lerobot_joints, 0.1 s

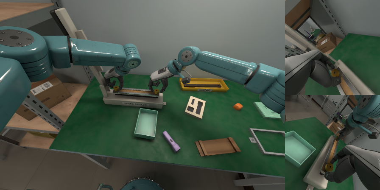R joints 90 28 -87 80 102 -56 -33, 550 -50 109, 0 -1 -100, 20 98 -1, 19, tips 14 23 124, 15 71 126, 6 43 73. L joints 106 13 -113 77 79 -100 142, 562 166 110, 0 -1 -100, -18 -98 0, 20, tips 15 -22 125, 16 -71 126, 7 -43 74. Torso joints 280. Base. Camera 157 4 513, 66 3 -75, 5 -100 0
{"right_j1.pos": 90.2, "right_j2.pos": 27.6, "right_j3.pos": -87.0, "right_j4.pos": 79.5, "right_j5.pos": 101.7, "right_j6.pos": -55.9, "right_j7.pos": -33.0, "right_grip.pos": 19, "right_thumb_x.pos": 14.4, "right_thumb_y.pos": 23.4, "right_thumb_z.pos": 123.9, "right_index_x.pos": 15.4, "right_index_y.pos": 71.0, "right_index_z.pos": 125.6, "right_middle_x.pos": 6.1, "right_middle_y.pos": 43.2, "right_middle_z.pos": 73.4, "left_j1.pos": 106.2, "left_j2.pos": 13.4, "left_j3.pos": -112.8, "left_j4.pos": 77.1, "left_j5.pos": 79.3, "left_j6.pos": -100.2, "left_j7.pos": 141.6, "left_grip.pos": 21, "left_thumb_x.pos": 15.5, "left_thumb_y.pos": -22.3, "left_thumb_z.pos": 124.8, "left_index_x.pos": 15.6, "left_index_y.pos": -70.8, "left_index_z.pos": 125.5, "left_middle_x.pos": 6.6, "left_middle_y.pos": -43.4, "left_middle_z.pos": 73.9, "t1.pos": 280.3, "forward.pos": 0.0, "left.pos": 0.0, "turn_left.pos": 0.0}

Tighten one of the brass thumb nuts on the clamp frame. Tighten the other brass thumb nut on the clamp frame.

{"right_j1.pos": 88.4, "right_j2.pos": 19.0, "right_j3.pos": -81.6, "right_j4.pos": 61.9, "right_j5.pos": 112.1, "right_j6.pos": -73.4, "right_j7.pos": -66.4, "right_grip.pos": 20, "right_thumb_x.pos": 14.5, "right_thumb_y.pos": 23.9, "right_thumb_z.pos": 124.1, "right_index_x.pos": 15.8, "right_index_y.pos": 70.3, "right_index_z.pos": 125.6, "right_middle_x.pos": 6.1, "right_middle_y.pos": 43.4, "right_middle_z.pos": 73.8, "left_j1.pos": 101.9, "left_j2.pos": 7.2, "left_j3.pos": -109.3, "left_j4.pos": 59.3, "left_j5.pos": 86.6, "left_j6.pos": -108.9, "left_j7.pos": 153.2, "left_grip.pos": 20, "left_thumb_x.pos": 15.7, "left_thumb_y.pos": -21.5, "left_thumb_z.pos": 123.9, "left_index_x.pos": 15.5, "left_index_y.pos": -70.6, "left_index_z.pos": 125.5, "left_middle_x.pos": 6.6, "left_middle_y.pos": -43.5, "left_middle_z.pos": 74.0, "t1.pos": 280.3, "forward.pos": 0.0, "left.pos": 0.0, "turn_left.pos": 0.0}
